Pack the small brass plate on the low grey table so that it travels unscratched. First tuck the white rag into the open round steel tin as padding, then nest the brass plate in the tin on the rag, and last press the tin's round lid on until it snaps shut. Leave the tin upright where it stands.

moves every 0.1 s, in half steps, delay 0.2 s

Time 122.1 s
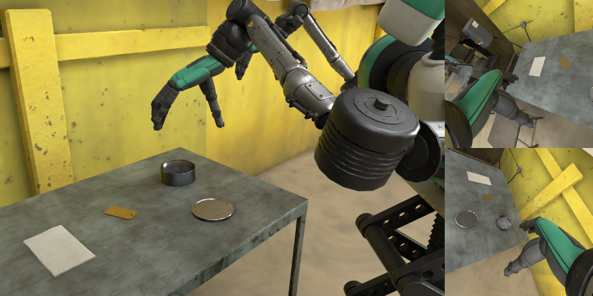C522 R529557544500600500400500496096t515488623i521606624m504606625r487607622l472604602e613567556 L486556429500600500600500503096t515512623i521394624m504394625r487393622l472396602e542537355

hold
R500506500e495510499 L500506500e496518505
R497520499e484532496 L498522501e490552511
R497538499499500498500e473556493 L497544502501500497500e482586516
R496552500501500497500e470572493 L496556500e478600518
R496558500501500497500e472576492 L496560498499500498500e477602516
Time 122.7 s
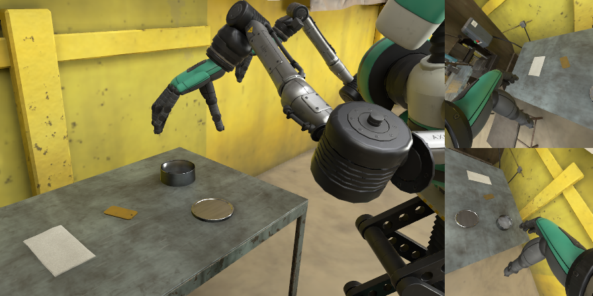C522 R529560544500600500400500496096t515488623i521606624m504606625r487607622l472604602e612569555 L486559430500600500600500503096t515512623i521394624m504394625r487393622l472396602e541541356

R499552498e474570492 L500552500e477592516
R502546499e475566494 L501546502e478584518
R502540499e475560497 L501540502e478576518
R500538500e474558499 L500538500e478572518
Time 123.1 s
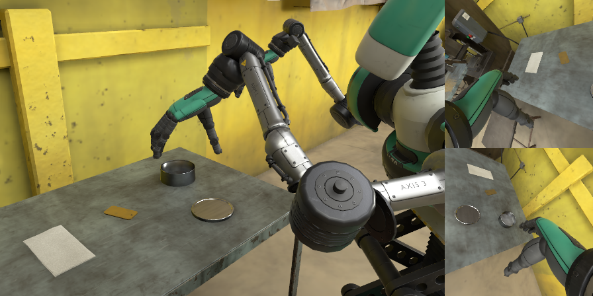C522 R529572544501600500400501496096t515488623i521606624m504606625r487607622l472604602e606585553 L485572429501600500600499503096t515512623i521394624m504394625r487393622l472396602e537562359

R502536499e472556500 L502534499e476566514
R503536501e471560499 L503534501e475552506
R503528501499500503500e469554503 L504526500e475530494
R504516500e468542505 L504512500499500503500e475516494
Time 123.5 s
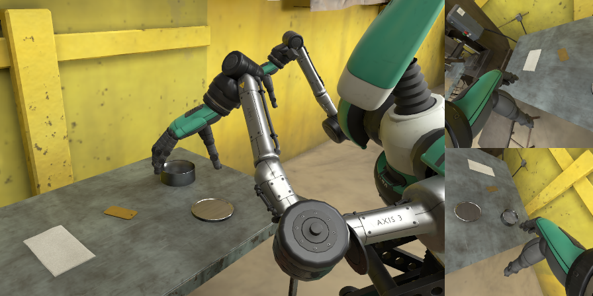C522 R529580544501600500400501496096t515488623i521606624m504606625r487607622l472604602e601598552 L485580429501600500600499503096t515512623i521394624m504394625r487393622l472396602e532578362

R506502499e477520505 L504498500e486502497
L504492500
hold
hold
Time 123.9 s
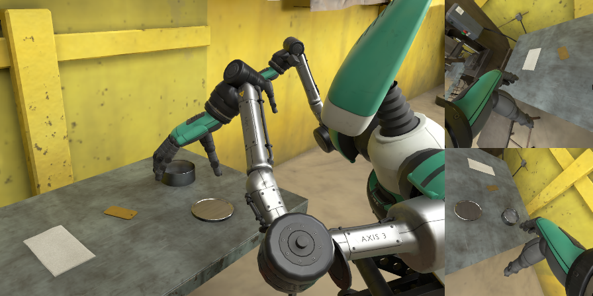C522 R529583544500600500400500496096t515488623i521606624m504606625r487607622l472604602e595607553 L485582429499600500600501503096t515512623i521394624m504394625r487393622l472396602e527583362

hold
E502496
E509476
E520445
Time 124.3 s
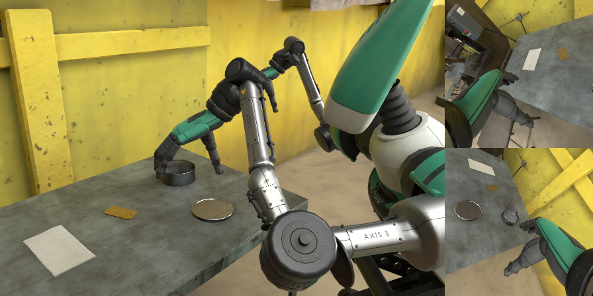C522 R530583544500600500400500496096t515488623i521606624m504606625r487607622l472604602e595606553 L486582429500600500600500503096t515512623i521394624m504394625r487393622l472396602e528582361

E532412
R500500500 E540391
E542388
L500500500 E535406
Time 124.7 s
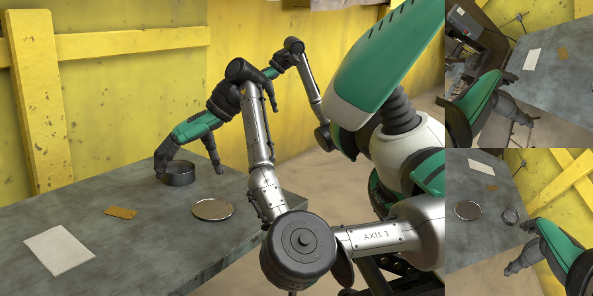C522 R530583544500600500400500496096t515488623i521606624m504606625r487607622l472604602e595606553 L486582429500600500600500503096t515512623i521394624m504394625r487393622l472396602e528582361

E523439
hold
hold
hold
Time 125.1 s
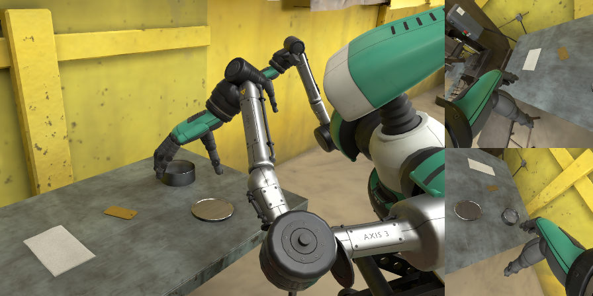C522 R530583544500600500400500496096t515488623i521606624m504606625r487607622l472604602e595606553 L486582429500600500600500503096t515512623i521394624m504394625r487393622l472396602e528582361

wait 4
Ri499500500m500493500r500499500
Ri497500500m500467494r500480501l501492504
Ri495500500m501445473r501448487l503463506
Ri495500500m502449457r502438457l507439486
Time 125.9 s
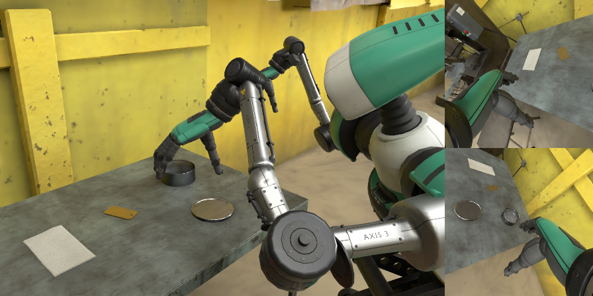C522 R530583544500600500400500496096t515488623i521606624m504605625r487606622l472604602e595606553 L486582429500600500600500503096t515512623i521394624m504394625r487393622l472396602e528582361

Rm502472461r502459447l506447460
Rm501492478r502486461l505474456
Rm500498492r501498487l501496474
Rm500500495r500500498l500500492
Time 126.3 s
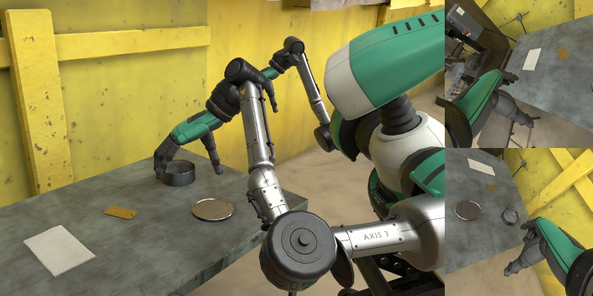C522 R530583544500600500400500496072t515488623i515605624m506545585r489541583l478543589e595606553 L486582429500600500600500503096t515512623i521394624m504394625r487393622l472396602e528582361

Rr500500498l500500498
Rr500500498l500500498
Rr500500498
Rr500500498l500500498
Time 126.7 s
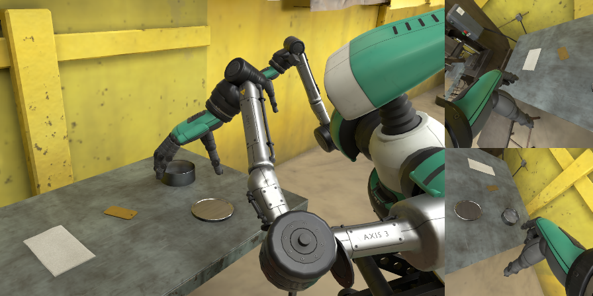C522 R530583544500600500400500496072t515488623i515605624m506544575r490540568l479539563e595606553 L486582429500600500600500503096t515512623i521394624m504394625r487393622l472396602e528582361

Rl500500498
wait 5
L507500483
L516500464e508498460
L524498438e517486427
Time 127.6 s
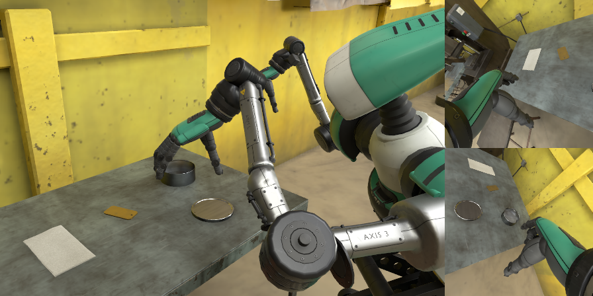C522 R530583544500600500400500496072t515488623i515605624m506544575r490540566l478539560e595606553 L486582429500600500600500503096t515512623i521394624m504394625r487393622l472396602e528582361

L533496418e529472400
L539498404e545466385
L541498397e562460379
L542498396e577460381
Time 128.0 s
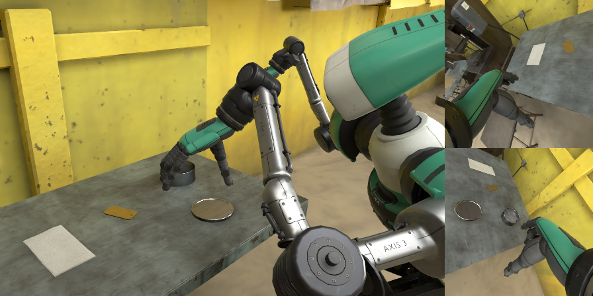C522 R529583544500600500400500496072t515488623i515605624m506544575r490540566l478539560e595606553 L492582415499600500600501503096t515512623i521394624m504394625r487393622l472396602e532579348

L542498396e587470392
L539498406e582488415
L533498420e574500435
L522500445
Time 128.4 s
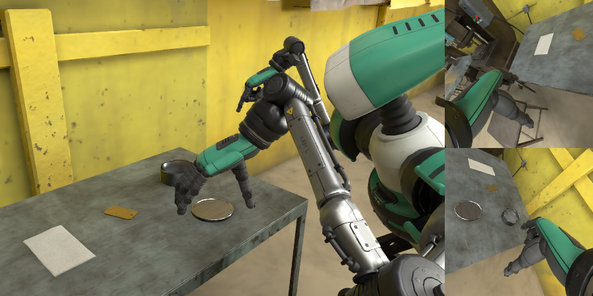C522 R530583544500600500400500496072t515488623i515605624m506544575r490540566l478539560e595606553 L501582394499600499600501503096t515512623i521394624m504394625r487393622l472396602e548572324

L512498465
L505498484
L503498495
hold
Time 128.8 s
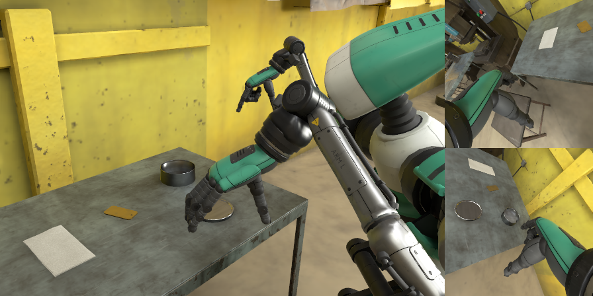C522 R530583544500600500400500496072t515488623i515605624m506544575r490540566l478539560e595606553 L505582384499600500600501503096t515512623i521394624m504394625r487393622l472396602e560572314

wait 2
R496500501498500501500 L500500500
R490504501494500502500
R480510502490502503500e490512495
R471516501486502502500e483518493
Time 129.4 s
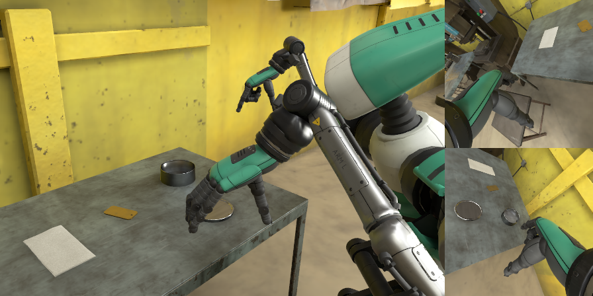C522 R529583544500600500400500496072t515488623i515605624m506544575r490540566l478539560e595606553 L505582384499600499600501503096t515512623i521394624m504394625r487393622l472396602e560572314

R460522500482504504500e478520490
R450526501480504502500e477522486
R441532498476504503500e470522484
R430536491473504502500e465526482
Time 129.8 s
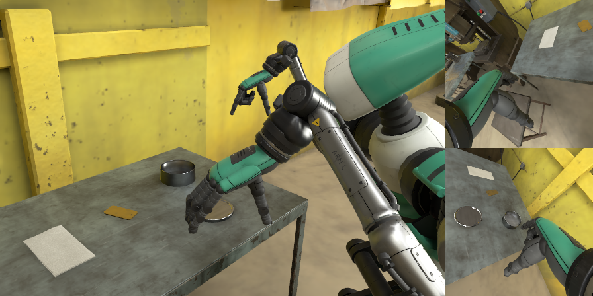C522 R523586543499599490400498498072t515488623i515605624m506544575r490540566l478539560e592609551 L505582384500600499600500503096t515512623i521394624m504394625r487393622l472396602e560573314

R419544484472504503500e460528479
R408546475472504503500e454528475
R401552465473504500500e447526471
R392554451472502498500e439524467
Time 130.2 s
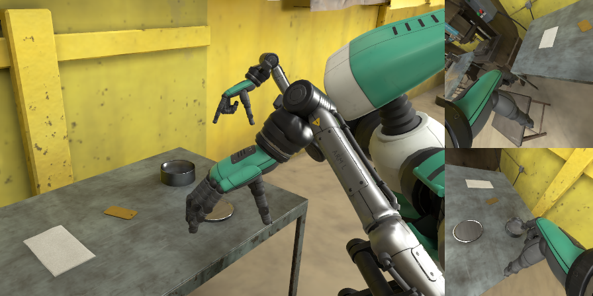C522 R509594541498596471400498501072t515488623i515605624m506544575r490540566l478539560e585614548 L505582384499600499600501503096t515512623i521394624m504394625r487393622l472396602e560573314

R385554436474500498500e435520462
R382554420479500498500e432516459
R381552404482500497500
R381550389486498496500
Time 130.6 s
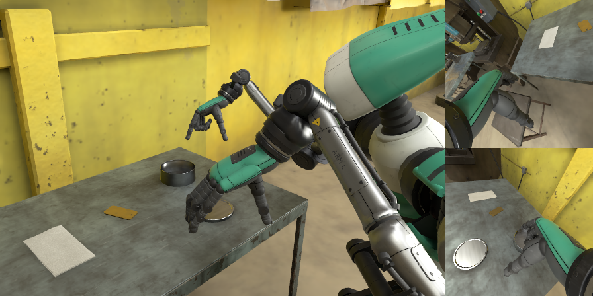C522 R487604530500588453400501502072t515488623i515605624m506544575r490540566l478539560e573618541 L505582384499600499600501503096t515512623i521394624m504394625r487393622l472396602e560573314

R385544377491496497500e423496451
R392540366497496499500e427488450
R399534362503496501500e429482449
R409528361508496504500e431474449
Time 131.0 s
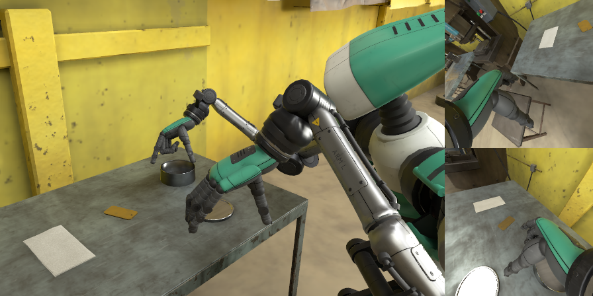C522 R464615507505583444400506499072t515488623i515605624m506544575r490540566l478539560e557618531 L505582384500600499600501503096t515512623i521394624m504394625r487393622l472396602e560573314

R419524364514496504500e436468449
R428518372519494507500e439460448
R438514383522494510500e444456451
R444508396523496514500e451454453
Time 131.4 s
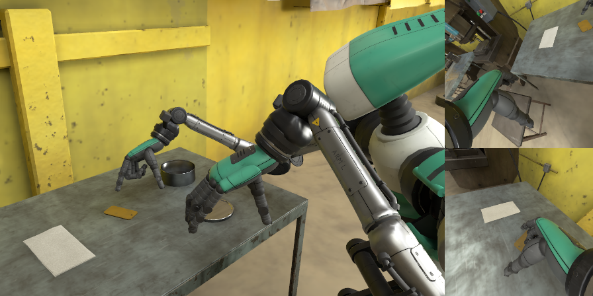C522 R445621478507585449400506495072t515488623i515605624m506544575r490540566l478539560e542612520 L505582384500600499600501503096t515512623i521394624m504394625r487393622l472396602e560573314

R449504411526498517500e458454455
R452498427527498519500e463452457
R456492443527498519500e468452460
R460486454527498519500e474454464
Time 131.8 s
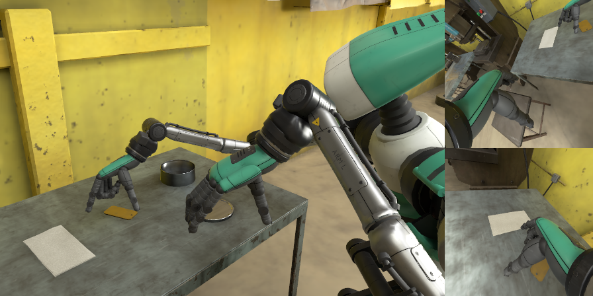C522 R433624457502593464400499492072t515488623i515605624m506544575r490540566l478539560e532602509 L505582384499600499600501503096t515512623i521394624m504394625r487393622l472396602e560572314

R464482465525498519500e477458467
R467480475523500520500e483462472
R470478484521500519500e486466477
R475478489518500515500e490472480
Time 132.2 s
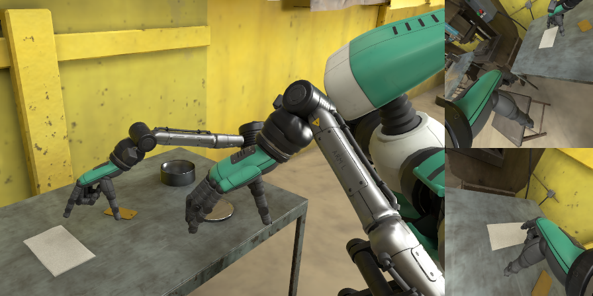C522 R425622447490598482401488488072t515488623i515605624m506544575r490540566l478539560e526593501 L505582384500600499600500503096t515512623i521394624m504394625r487393622l472396602e560573314

R481482493514500512500e493478483
R484484497509500510500e496484489
R491488499506500506500e498490494
R497496499
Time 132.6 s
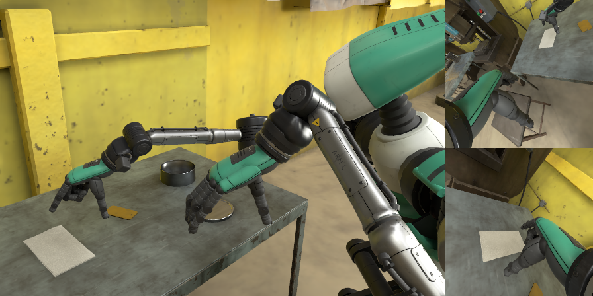C522 R419619445479598494403479486072t515488623i515605624m506544575r490540566l478539560e524586496 L505582384500600499600500503096t515512623i521394624m504394625r487393622l472396602e560573314

hold
hold
hold
hold
